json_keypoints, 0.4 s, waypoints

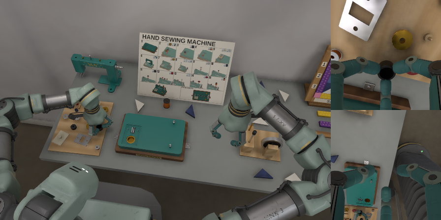R 411 -328 290, 0 0 -100, -94 34 0, 41, tips 0 -29 147, 25 15 146, -25 15 146. L 511 182 30, 0 0 -100, 65 76 0, 22, tips 0 20 132, 16 -9 131, -16 -9 131. Base. Camera -35 -185 1047, 56 8 -83, 15 -99 1
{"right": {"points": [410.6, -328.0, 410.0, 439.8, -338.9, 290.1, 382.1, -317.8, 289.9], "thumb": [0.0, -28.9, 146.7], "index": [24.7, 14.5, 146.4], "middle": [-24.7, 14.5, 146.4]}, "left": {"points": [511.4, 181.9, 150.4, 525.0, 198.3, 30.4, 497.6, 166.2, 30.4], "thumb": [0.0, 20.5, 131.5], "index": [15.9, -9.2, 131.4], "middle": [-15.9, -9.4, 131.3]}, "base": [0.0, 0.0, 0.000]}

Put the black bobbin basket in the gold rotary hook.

{"right": {"points": [410.6, -328.7, 409.8, 439.9, -339.7, 289.9, 381.9, -318.4, 289.7], "thumb": [0.0, -28.3, 146.0], "index": [25.0, 14.8, 146.5], "middle": [-25.0, 14.8, 146.5]}, "left": {"points": [479.3, 67.2, 203.2, 492.1, 72.9, 83.2, 466.6, 62.9, 83.2], "thumb": [0.0, 15.6, 128.9], "index": [8.7, -5.0, 127.0], "middle": [-8.6, -5.1, 126.8]}, "base": [-0.1, 0.0, 0.000]}
